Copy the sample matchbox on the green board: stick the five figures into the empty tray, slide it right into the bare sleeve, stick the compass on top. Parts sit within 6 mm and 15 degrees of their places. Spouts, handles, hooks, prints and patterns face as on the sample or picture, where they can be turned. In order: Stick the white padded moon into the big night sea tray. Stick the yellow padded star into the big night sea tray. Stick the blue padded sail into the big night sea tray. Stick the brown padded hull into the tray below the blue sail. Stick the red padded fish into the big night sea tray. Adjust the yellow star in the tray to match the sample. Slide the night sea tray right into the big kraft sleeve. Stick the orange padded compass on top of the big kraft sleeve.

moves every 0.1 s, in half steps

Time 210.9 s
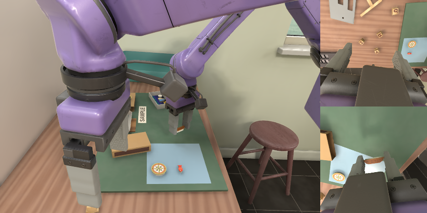C531 R520605395500600500585500553045e579492411 L484561306500600500518500598094e563488281

R462500628500610500500
R462500628500608500500e489514526
R462500628500608500500e485520527
R464500628502608500500e483524527
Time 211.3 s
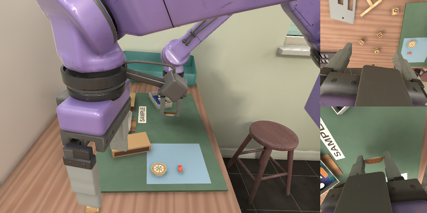C531 R513605418500600499599500488045e577494416 L484562306500600500518500598094e563488281

R462500628502610500500
R462500626502610500500
R462500626500608500500
R464500620500604500500
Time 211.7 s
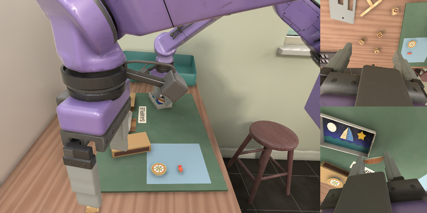C531 R506605440500600500570499429045e573501421 L484561306500600500518500598094e563488281

R471500603500588500500
R476500579502568500500
R486500547502542500500
R493500524
